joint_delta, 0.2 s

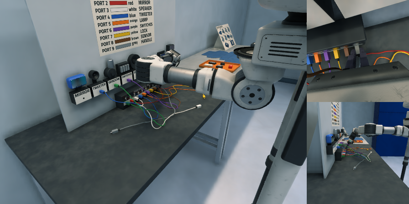R joints -14 92 96 93 -64 -79 -82, 808 -294 50, 47 0 -88, -1 -100 0, 13. Torso joints 645. Base. Camera 159 556 497, 56 -68 -47, -78 -62 -4

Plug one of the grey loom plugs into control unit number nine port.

R500500499502498498499514
